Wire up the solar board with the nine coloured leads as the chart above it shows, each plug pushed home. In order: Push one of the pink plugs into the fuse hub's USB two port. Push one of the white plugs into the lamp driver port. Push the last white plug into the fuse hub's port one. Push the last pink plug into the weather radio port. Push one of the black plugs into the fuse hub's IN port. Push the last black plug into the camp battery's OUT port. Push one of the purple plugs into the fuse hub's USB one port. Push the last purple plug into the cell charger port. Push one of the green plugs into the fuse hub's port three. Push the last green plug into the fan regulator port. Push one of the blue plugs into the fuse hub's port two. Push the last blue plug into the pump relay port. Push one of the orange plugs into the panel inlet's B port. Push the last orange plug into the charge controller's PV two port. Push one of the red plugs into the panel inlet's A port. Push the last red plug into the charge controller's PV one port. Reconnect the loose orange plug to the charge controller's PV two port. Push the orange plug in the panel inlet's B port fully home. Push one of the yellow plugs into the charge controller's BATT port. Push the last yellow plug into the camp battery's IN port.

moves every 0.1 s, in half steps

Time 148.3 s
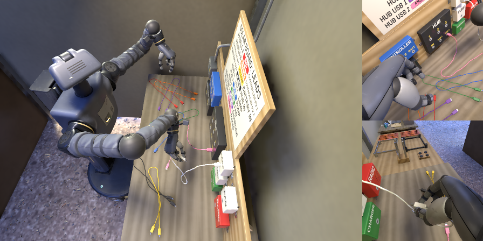C555 R514728351555576466447500415001t517536624i516558625m507546563r490543556l478542550e465657331 L489686469490597476408500538024t515480625i516426626m506456574r490459566l479461560e446700536

R499500503 B500500577
L498500501 B500500578
Rt500512496l500500501 B500500576
B500500571
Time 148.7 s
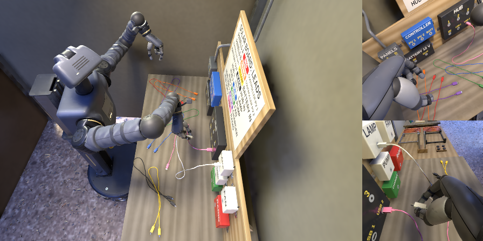C555 R524728387562576481470500405001t517536624i516558625m507546563r490543556l478542551e481657352 L470686494496597474401500514024t515480625i516426626m506456574r490459566l479461560e415700547

B500500565
R501500497 B500500557
B500500546
R501500497 B500500535
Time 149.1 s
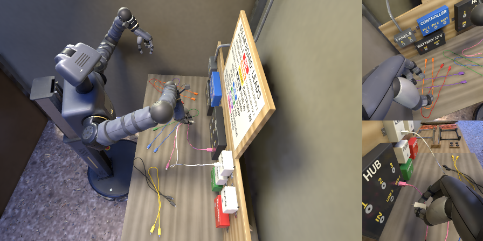C555 R526728409564576491486500401001t516536624i516558625m507546563r490543556l478542551e489657370 L455686506501597474400500498024t515480625i516426626m506456574r490459566l479461560e391700550

L502498496 B500500523
R499500496
R501500494 L503500498
hold
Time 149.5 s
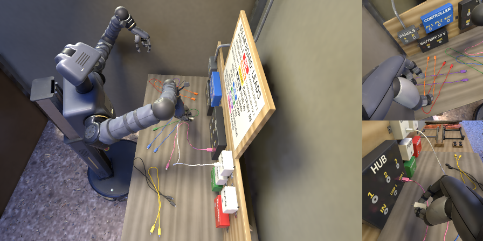C555 R526728413564576493489500401001t516536624i516558625m507546563r490543556l478542551e491657374 L453686508501597474400500495024t515480625i516426626m506456574r490459566l479461560e386700551

hold
L500500500
hold
hold
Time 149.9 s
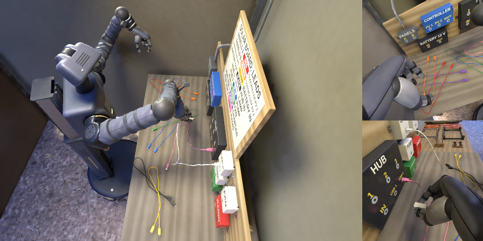C555 R526728413564576493488500401001t516536624i516558625m507546563r490543556l478542551e491657374 L453686508501597474400500495024t515480625i516426626m506456574r490459566l479461560e387701551

hold
hold
R526494500
R554490498501498502500
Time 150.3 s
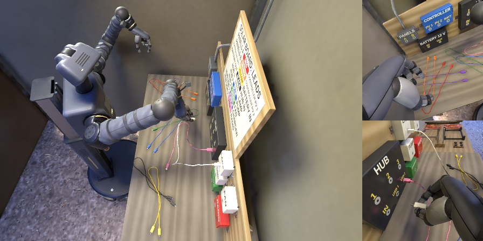C555 R529727412564576493489500401001t516536624i516558625m507546563r490543556l478542551e491657373 L453686508501597474400500495024t515480625i516426626m506456574r490459566l479461560e387701551

R572500496
R579512496
R573514498t501515495i502485494
R555512500t502518493i503482492
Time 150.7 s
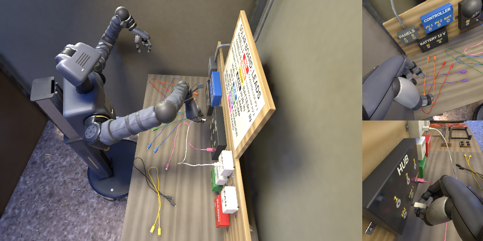C555 R544729412563577493489500401001t516536624i516557625m507546563r490543556l478542551e493661374 L453686508501597474400500495024t515480625i516426626m506456574r490459566l479461560e387701551

R529506500t502521492i504479491
Rt502524490i504477489
R500498500t501517494i503484493
Rt501511496i502489496m500500499
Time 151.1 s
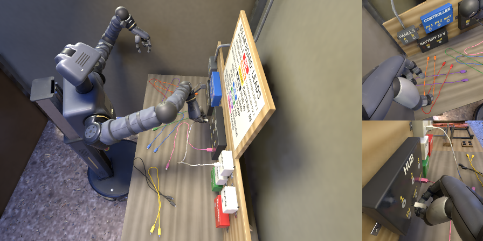C555 R547729412563577493489500401000t516536624i516557624m507546563r490543556l478542551e493662374 L453686508501597474400500495024t515480625i516426626m506456574r490459566l479461560e387701551

hold
hold
hold
hold
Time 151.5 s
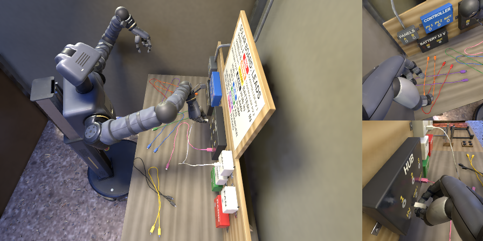C555 R547729412564577493489500401001t516536623i516558625m507546562r490543556l478542551e493662374 L453686508501597474400500495024t515480625i516426626m506456574r490459566l479461560e387701551

hold
hold
hold
hold
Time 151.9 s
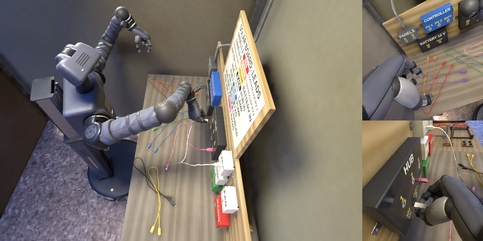C555 R547729412564577493489500401001t516536623i516558625m507546562r490543556l478542551e493662374 L453686508501597474400500495024t515480625i516426626m506456574r490459566l479461560e387701551

hold
hold
hold
hold
hold
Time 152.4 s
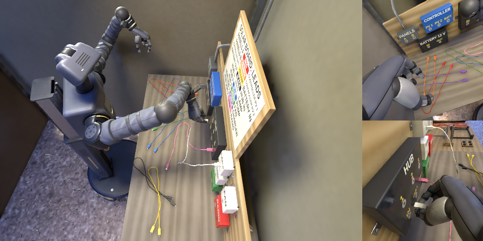C555 R547729412564577493489500401001t516536623i516558625m507546562r490543556l478542551e493662374 L453686508501597474400500495024t515480625i516426626m506456574r490459566l479461560e387701551

R512498500501500502500
R522496500501500504500t501512496i502487495m500500501
R522496500
R513500501
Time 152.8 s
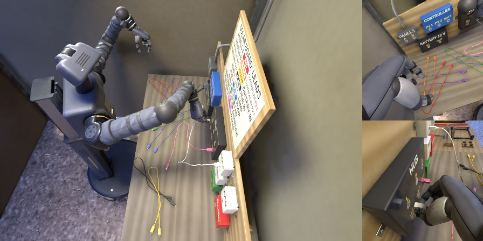C555 R551729412562578494489500401001t516536623i516558625m507546562r490543556l478542551e494663375 L453686508501597474400500495024t515480625i516426626m506456574r490459566l479461560e387701551

R507500500
R504500499
R506500498
R507502500
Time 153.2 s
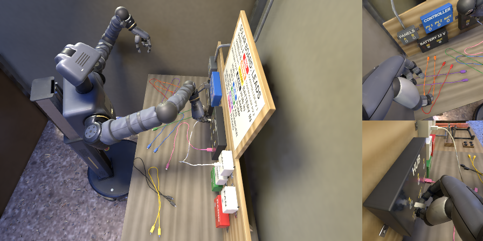C555 R552729412562578494489500401001t516536623i516558625m507546563r490543556l478542551e494664375 L453686508501597474400500495024t515480625i516426626m506456574r490459566l479461560e387701551

Rt502514495i503485494
Rt502518493i503482492
R504500499t503521491i504479490
Rt503524490i505476489
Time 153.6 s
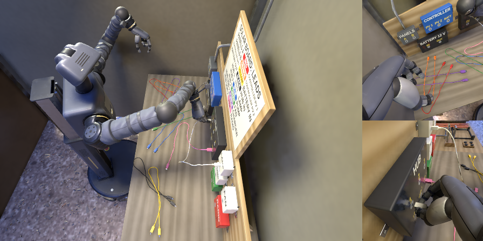C555 R552729412562578494489500401000t516536623i516557624m507546563r490543556l478542551e494664375 L453686508501597474400500495024t515480625i516426626m506456574r490459566l479461560e387701551

Rt504527488i506473487
Rt504530486i506471484
Ri506470484
hold
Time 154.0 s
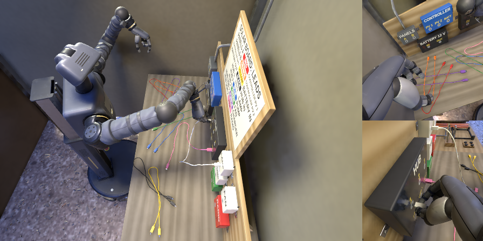C555 R552729412562578494489500401000t515537623i516557624m507546563r490543556l478542551e494664375 L453686508501597474400500495024t515480625i516426626m506456574r490459566l479461560e387701551

R506502501500502500500
hold
R508502502
R508502502502502499500
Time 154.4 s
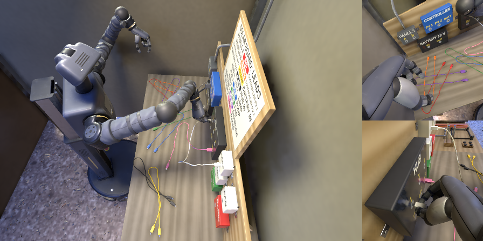C555 R552729412562578493488500401000t515537623i516558625m507546563r490543556l478542551e494664376 L453686508501597474400500495024t515480625i516426626m506456574r490459566l479461560e387701551

hold
R508504502
R511504502500502500500
R512504504500504500500
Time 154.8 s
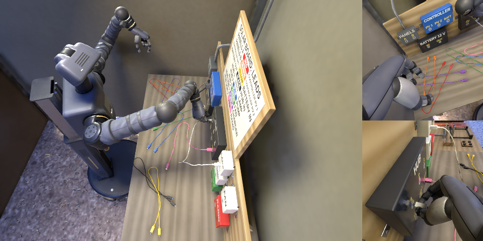C555 R553729413562578492487500401000t515537623i516558625m507546563r490543556l478542551e494665377 L453686508501597474400500495024t515480625i516426626m506456574r490459566l479461560e387701551

R513504506500504500500
R515506505500504500500
R518506505502506499500
R519506507502508499500t505528486i506470484
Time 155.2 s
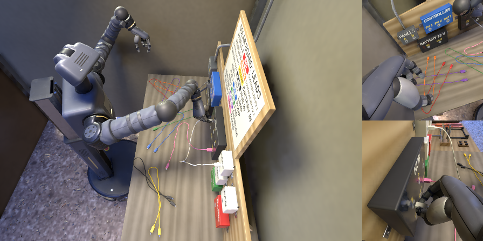C555 R553729413561578489483500402000t515538623i516559625m507546563r490543556l478542551e494667379 L452686507502597474400500495024t515480625i516426626m506456574r490459566l479461560e387701551

R522504507502506499500
R523504506502504499500t506526487
R524504504502504499500t505526487
R524504504
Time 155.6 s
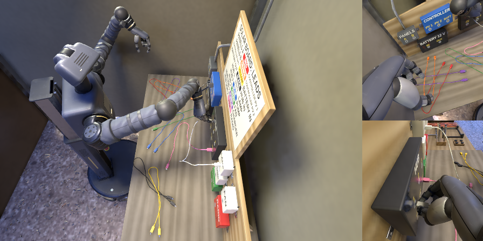C555 R554729413561578487478501402000t513540622i516561625m507546563r490543556l478542551e494668381 L452686507502597474400500495024t515480625i516426626m506456574r490459566l479461560e387701551

R524504504
R524504504
hold
hold
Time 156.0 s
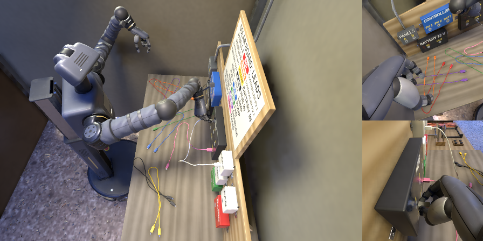C555 R555728413560579486477500403000t510542621i515562625m507546563r490543556l478542551e494669382 L452686507502597474400500495024t515480625i516426626m506456574r490459566l479461560e387701551

hold
R515508505502502499500
R512510504502506499500
R512510504
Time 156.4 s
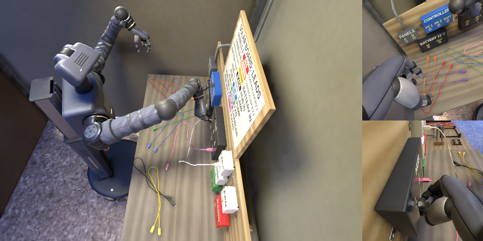C555 R555729413560578485474501403000t510542621i516561625m507546563r490543556l478542551e494669383 L452686507502597474400500495024t515480625i516426626m506456574r490459566l479461560e387700551

R512508504500500500500
R514506503
hold
R517508504
